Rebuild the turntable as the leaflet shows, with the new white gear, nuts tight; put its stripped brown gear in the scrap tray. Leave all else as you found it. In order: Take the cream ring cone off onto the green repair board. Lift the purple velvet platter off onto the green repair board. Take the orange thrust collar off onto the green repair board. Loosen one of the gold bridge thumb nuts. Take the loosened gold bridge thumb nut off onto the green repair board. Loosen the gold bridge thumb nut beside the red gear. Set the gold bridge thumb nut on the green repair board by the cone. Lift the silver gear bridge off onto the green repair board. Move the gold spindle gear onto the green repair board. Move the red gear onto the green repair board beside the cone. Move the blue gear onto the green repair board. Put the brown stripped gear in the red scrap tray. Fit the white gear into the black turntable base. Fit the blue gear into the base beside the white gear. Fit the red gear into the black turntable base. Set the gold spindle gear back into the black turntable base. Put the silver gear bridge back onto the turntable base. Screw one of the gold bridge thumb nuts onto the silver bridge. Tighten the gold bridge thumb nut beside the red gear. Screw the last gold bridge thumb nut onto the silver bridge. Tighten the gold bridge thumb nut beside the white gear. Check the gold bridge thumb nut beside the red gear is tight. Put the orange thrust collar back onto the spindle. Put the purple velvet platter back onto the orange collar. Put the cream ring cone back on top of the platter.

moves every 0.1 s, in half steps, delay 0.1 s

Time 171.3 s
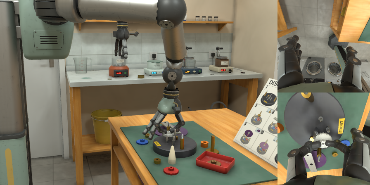C514 R528610522496600499404495473009t500485628i523578645m500511630r477588641e518497464 L477547668501600500528499404126t500576645i523426647m500426647r477426647e407441667

R498508498
hold
hold
hold
R498506498
R498514498
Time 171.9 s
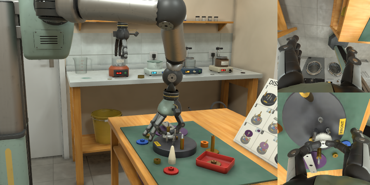C514 R528612522496600499404495473009t500485628i523578645m500511630r477588641e518498463 L477546668501600500528499404126t500576645i523426647m500426647r477426647e407441666

R498514498
R498510498t500509495m500484491
Rt500503498m500494497r500501500
R498498498t500499500m500499500
Rm500501500
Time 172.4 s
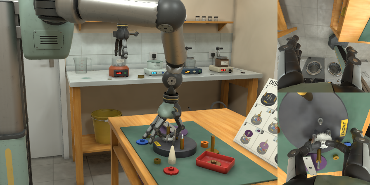C514 R528614522496600499404496473009t500484628i523578645m500511630r477588641e518500464 L477546668501600500528499404126t500576645i523426647m500426647r477426647e407441667

Rt500499500
Rt500499500m500501500
Rt500497500m500503499
Rt500492501i500508496m500508499r500504497
Rt500491501i500514492m500509500r500509493
Rt500495500i500514492m500506500r500511492
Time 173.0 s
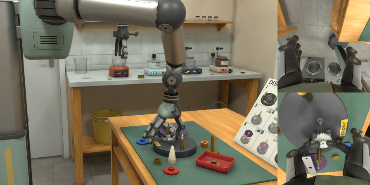C514 R528614522496600499404496473017t500481628i523579645m500515630r477589640e518500464 L477547668501600500528499404126t500576645i523426647m500426647r477426647e407441667

R500498498t500496501i500513491r500510493
R500484498i500512491r500506495
R500466498i500509493r500503497
R494450501500498500500t500501501i500506495r500503497
R484442504500494500500t500502500
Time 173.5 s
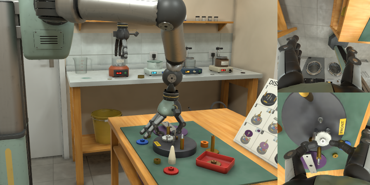C514 R528611522496600499404496473029t500475629i523600632m500521630r477599632e517498463 L477547668501600500528499404126t500576645i523426647m500426647r477426647e407441666

R469450507500490500500t500503500r500503497e502468502
R455462513500484500500
R438482519500478500500
R426500524500474500500r500503498
R426518524500474500500
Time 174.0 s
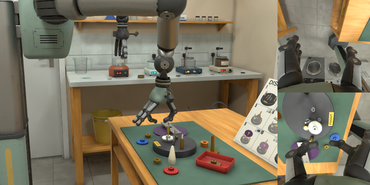C514 R518600526496600499408496462026t500477629i523602629m500521630r477599633e518491463 L476546668501600500528499404126t500576645i523426647m500426647r477426647e408441667

R432532521500478500500r500504496
R451540513500484500500
R472540505500490500500
R486534502
R494522499
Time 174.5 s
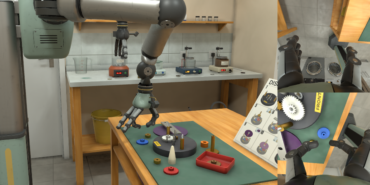C514 R504609531497600498416496446026t500477629i523602629m500521630r477602629e519498471 L476547668501600500528499404126t500576645i523426647m500426647r477426647e408441667

R498512498
hold
hold
hold
hold
R500512498
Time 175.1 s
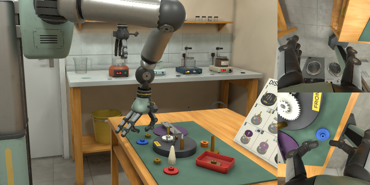C514 R503612531497600498416496445026t500477629i523602629m500521630r477603629e519500472 L476547668501600500528499404126t500576645i523426647m500426647r477426647e408441667

R500526496500500502500e499514508
R498536496e499518508
R500538498e497524510
R498532498e497522510
R498522498t500501500m500499500
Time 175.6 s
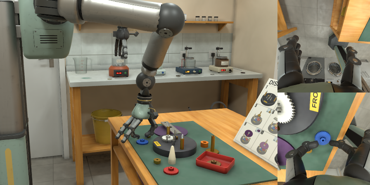C514 R503619531495600498416495445026t500477629i523602629m500521630r477603629e518504474 L477546668501600500528499404126t500576645i523426647m500426647r477426647e408441667

R498510496t500505500m500495500
R500502498500502498500
Rm500495500
Rt500503500m500495500
Rm500495500
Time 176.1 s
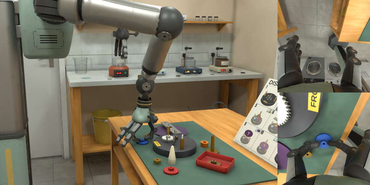C514 R503622531496600497416496446017t500482629i523602629m500517630r477603629e518506475 L476547668501600500528499404126t500576645i523426647m500426647r477426647e408441667

Rt500502500m500495500
Rt500503501m500501500
Rt500503501
Rt500501499m500495497r500499501
Rt500505496i500495504m500485492r500496504
Rt500510493i500494505m500478487r500494505
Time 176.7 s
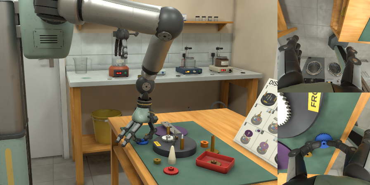C514 R503622531496600497416496446011t500485628i523602629m500514630r477602629e518506475 L477547668501600500528499404126t500576645i523426647m500426647r477426647e408441667

Rt500511493i500494505m500479487r500494505
Rt500512493i500494505m500480488r500494505
Ri500493505r500494505
R498498498i500493505r500493505
R498490498i500493504r500493505
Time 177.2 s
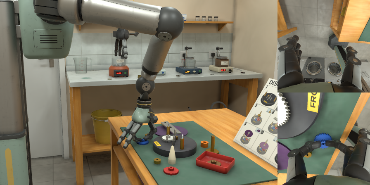C514 R503622531496600497416496446009t500485628i523592637m500511630r477594636e518506475 L477546668501600500528499404126t500576645i523426647m500426647r477426647e408441667

R500478496i500493504
R509462491500496500500i500493504r500495503
R518452484500490500500i500493504r500497502
R535448472500480500500i500493504
R548450463500470502500r500498501
